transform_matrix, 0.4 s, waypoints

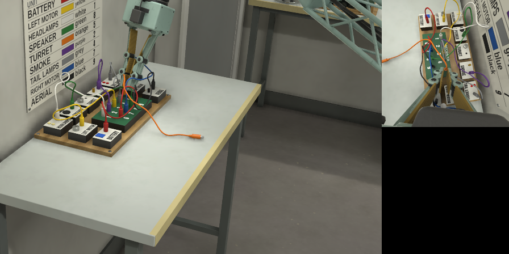R 1004 -391 862, 10 37 -92, 96 -26 0, 10. Camera 310 1178 1577, 27 -86 -44, -94 -34 8
matrix: 0.243 0.964 0.105 1.004 0.890 -0.265 0.372 -0.391 0.387 0.003 -0.922 0.862; gripper: 0.010

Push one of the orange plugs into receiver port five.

matrix: 0.243 0.964 0.105 1.004 0.891 -0.265 0.369 -0.391 0.384 0.004 -0.923 0.848; gripper: 0.000
